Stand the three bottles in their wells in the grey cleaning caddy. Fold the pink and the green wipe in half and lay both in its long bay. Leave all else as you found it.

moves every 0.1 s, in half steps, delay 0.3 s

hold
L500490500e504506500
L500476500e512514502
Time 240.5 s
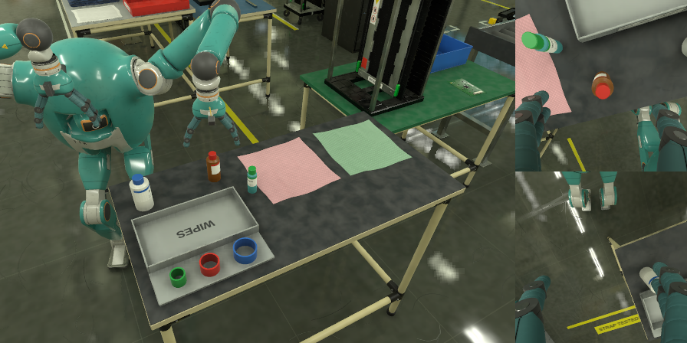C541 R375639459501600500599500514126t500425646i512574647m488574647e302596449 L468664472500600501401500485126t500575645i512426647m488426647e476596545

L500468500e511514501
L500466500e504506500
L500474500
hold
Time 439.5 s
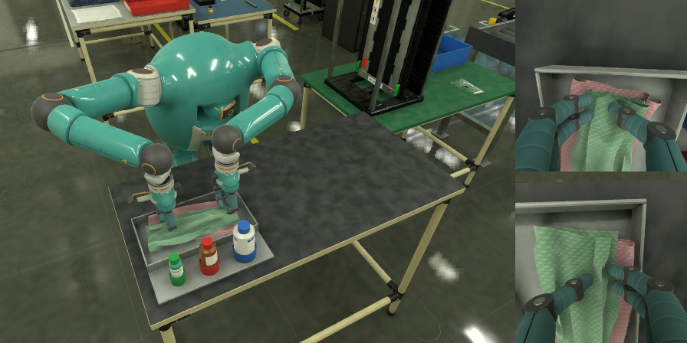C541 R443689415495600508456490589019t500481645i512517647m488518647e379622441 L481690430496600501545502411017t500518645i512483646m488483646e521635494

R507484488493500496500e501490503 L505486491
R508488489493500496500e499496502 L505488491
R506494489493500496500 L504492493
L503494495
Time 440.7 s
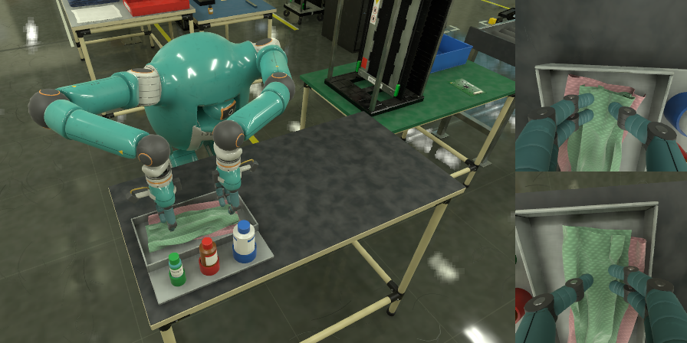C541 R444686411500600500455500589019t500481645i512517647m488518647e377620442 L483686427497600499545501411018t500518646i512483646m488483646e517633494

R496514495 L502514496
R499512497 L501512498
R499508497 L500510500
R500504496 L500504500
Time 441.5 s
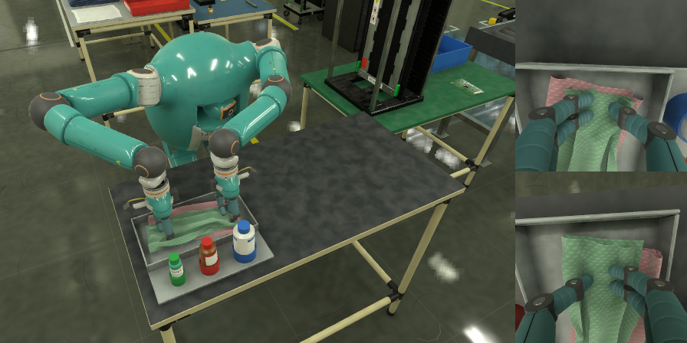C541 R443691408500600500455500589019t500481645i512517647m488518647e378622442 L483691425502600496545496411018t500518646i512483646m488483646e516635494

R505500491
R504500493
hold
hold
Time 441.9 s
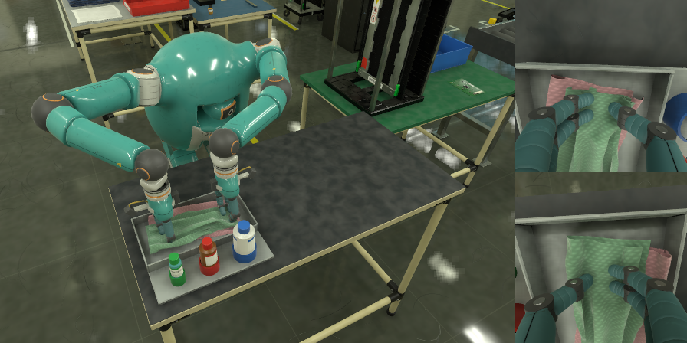C541 R444691406500600500455500589019t500481645i512517647m488518647e379622441 L483691425502600496545496411018t500518646i512483646m488483646e516635494

hold
L500502500
R500504500 L500504500
hold
R500506500 L500504500
hold
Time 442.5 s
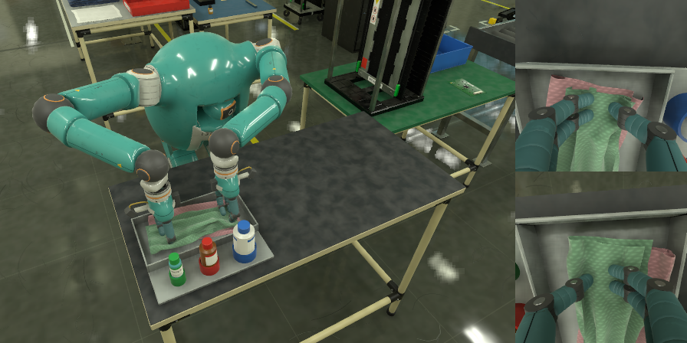C541 R444691405500600500455500589019t500481645i512517647m488518647e380622441 L483691425502600496545496411018t500518646i512483646m488483646e516635494

R502504496
R503502495 L501502498i500499501
R504502493
R505502491 Lm500499501
R505502491m500499500
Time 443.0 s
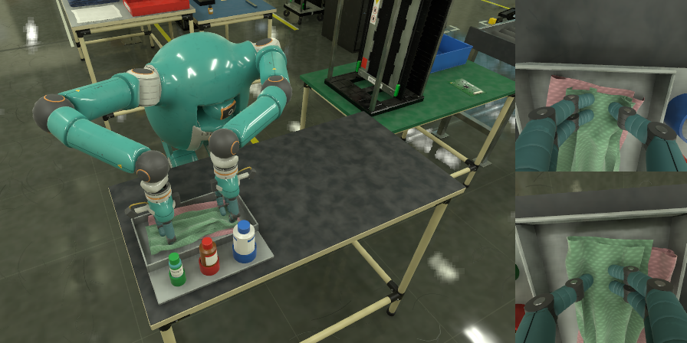C541 R445691405500600500455500589018t500481645i512517646m488517646e380622440 L483691425502600496545496411017t500518646i512483646m488483646e516635494

R505502491 Li500499501
R502502492
hold
R501502498i500501501m500500501
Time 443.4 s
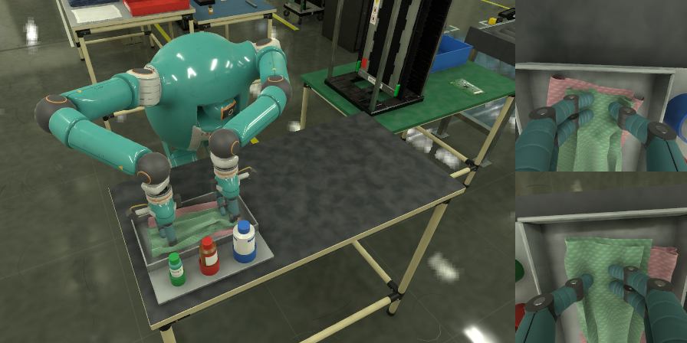C541 R445691403500600500455500589018t500481645i512517646m488517646e382623440 L483691425502600496545496411018t500518646i512483646m488483647e516635494

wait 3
Rt500493500
Rt500483501
Rt500481502
Rt500481501
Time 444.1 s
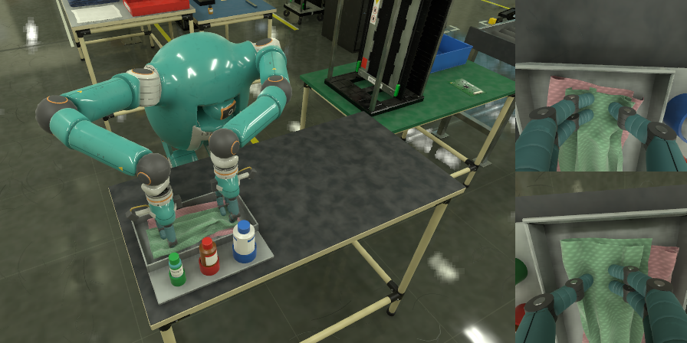C541 R446691403500600500455500589020t500480645i512517647m488517647e382623440 L483691425502600496545496411018t500518646i512483647m488483647e516635494

Rt500483499 Li500498501
Lm500500499
hold
hold
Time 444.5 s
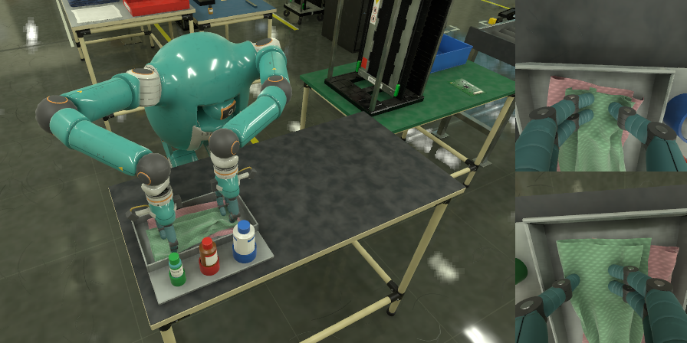C541 R446691403500600500455500589039t500460647i512516647m488516647e382623440 L483691425502600496545496411018t500518646i512483647m488483647e516635494

Lm500500501
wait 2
Lt500504500
Lt500510501
Lt500512502
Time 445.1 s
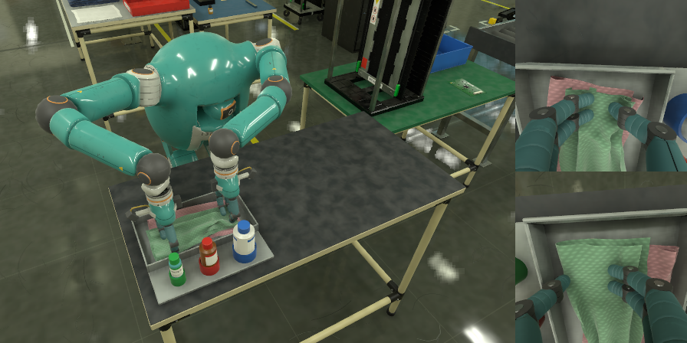C541 R446691403500600500455500589048t500451645i512517647m488516647e382623440 L483691425502600496545496411018t500518646i512483647m488483647e515635494

Lt500512501
Lt500512501m500499500
Lt500511500
Lt500511500
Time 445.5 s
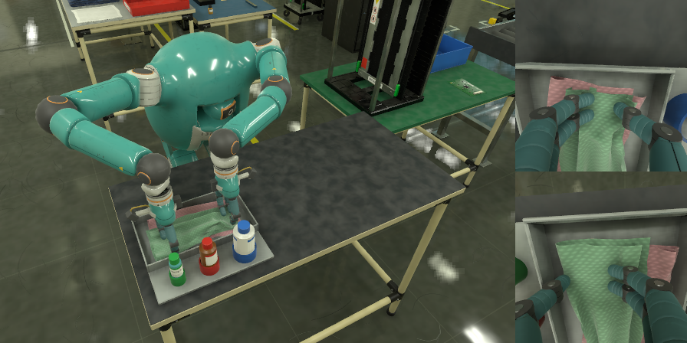C541 R446691403500600500455500589048t500451645i512517647m488516647e382623440 L483691425502600496545496411028t500528647i512483647m488484647e515635494

Lt500511499
Lt500510499
hold
hold
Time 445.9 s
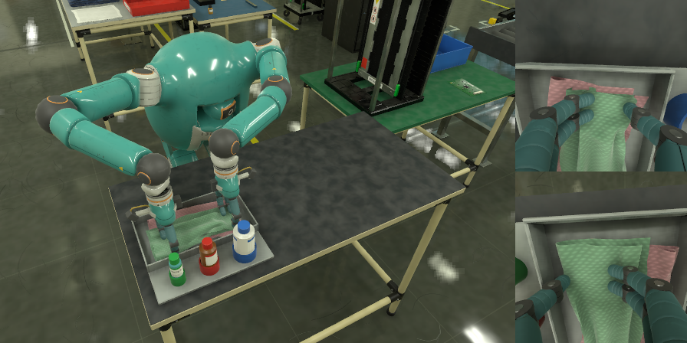C541 R446691403500600500455500589048t500451645i512517647m488516647e382623440 L483691425502600496545496411040t500540647i512484647m488483647e516635494

hold
R500484500 L500482500
R500462500 L500462500
R498442504 L498444504i500499500
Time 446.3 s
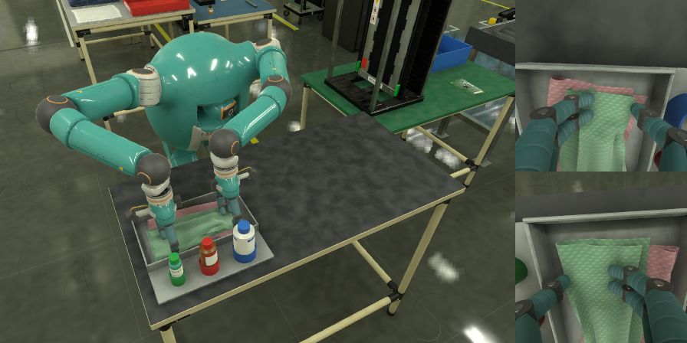C541 R446691403500600500455500589048t500451645i512517647m488516647e382623440 L483691425502600496545496411046t500547646i512483647m488483647e516635494

R493434510 L494434511
R482430522497500501500 L490430524
R483454520 L493454521
hold
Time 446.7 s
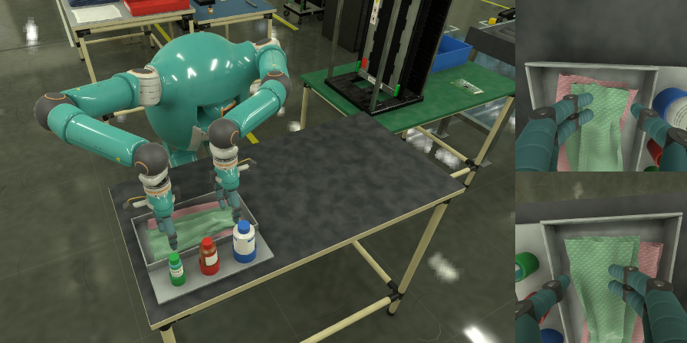C541 R445680404500600500455500589048t500451645i512517647m488516647e381620441 L483681426502600496545496411047t500547646i512482647m488483647e515629495

L500500500500500500500
hold
L500500500
hold
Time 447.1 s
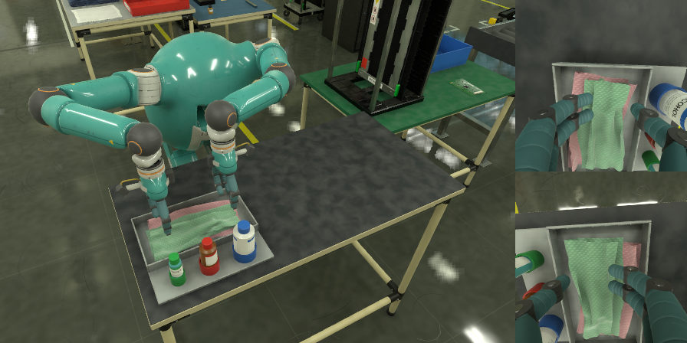C541 R443674406500600499455501589049t500451645i512517647m488516647e378619443 L482675428502600496545495411048t500547646i512482647m488483647e518626495

R495488504 L497490505
R488472514498500499500 L494472515
R478450529 L488448535498500499500
R467430546496500498500 L482430551496500498500
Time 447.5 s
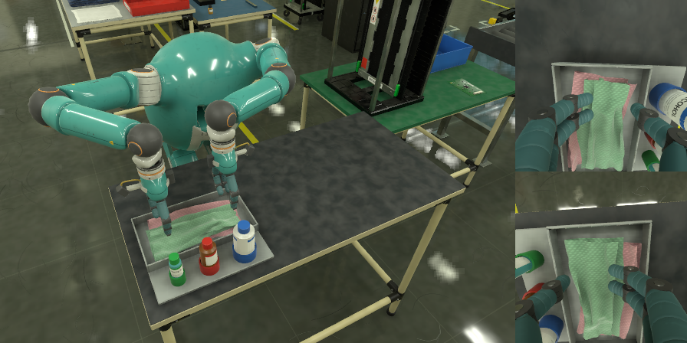C541 R443674406500600499455501589049t500451645i512517647m488516647e378619443 L482674429502600495544495411048t500547646i512482647m488483647e518625495

R458420554496500498500 L480420559496500498500
R457418556496500498500 L478418563498500499500
R464432547 L481432553498500499500
R473450533500500500500 L487450538
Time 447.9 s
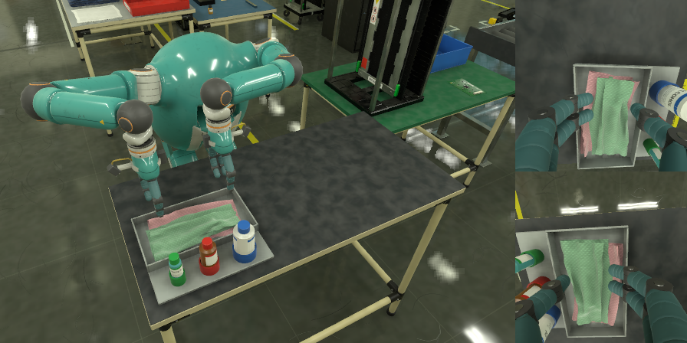C541 R436660415502600496455504589049t500451645i512517647m488516647e369616448 L479660438503600493544492411048t500547646i512482647m488483647e524617499

R485472519500500500500 L493472521
hold
L499498502
hold
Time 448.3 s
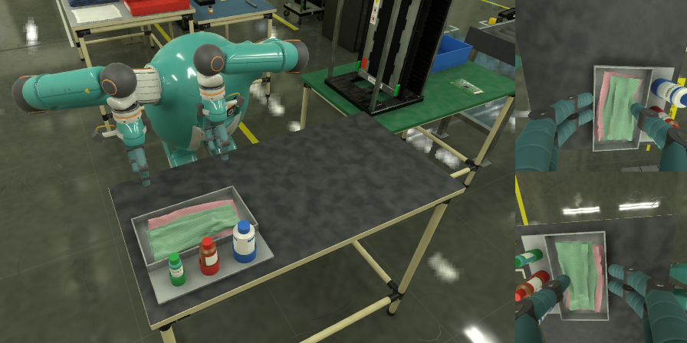C541 R430649423502600495455506589049t500451645i512517647m488516647e364616452 L476649447504600492544491411048t500547646i512482647m488483647e526610502

hold
hold
hold
hold
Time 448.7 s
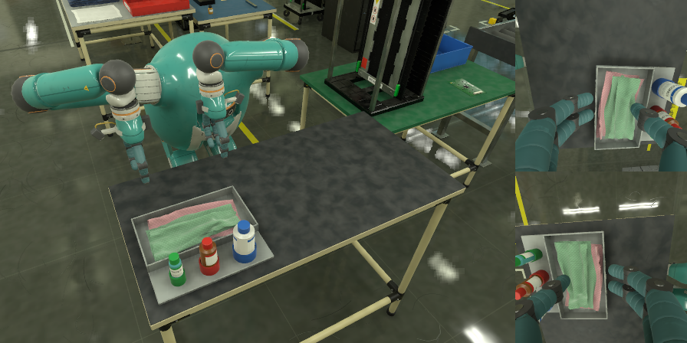C541 R430649423502600495455505589049t500451645i512517647m488516647e364615452 L476648447503600492544492411048t500547646i512482647m488483647e526610502

hold
hold
hold
hold
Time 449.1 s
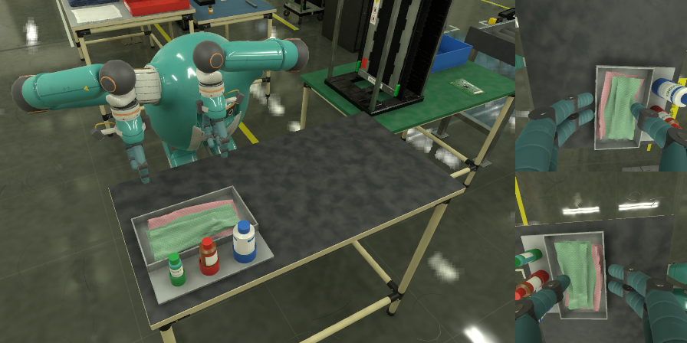C541 R430649423502600495455505589049t500451645i512517647m488516647e364615452 L476648447503600492544492411048t500547646i512482647m488483647e526610502

hold
hold
hold
hold
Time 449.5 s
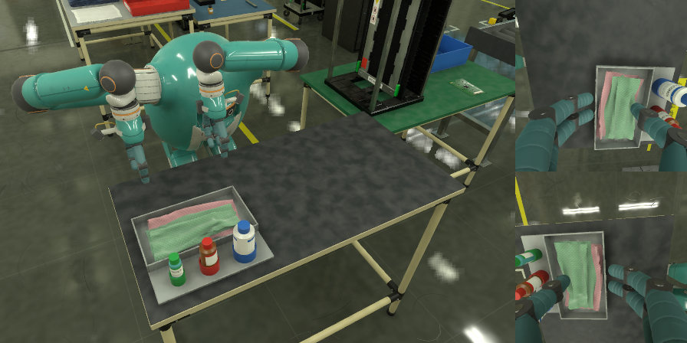C541 R430649423502600495455505589049t500451645i512517647m488516647e364615452 L476648447503600492544492411048t500547646i512482647m488483647e526610502

done
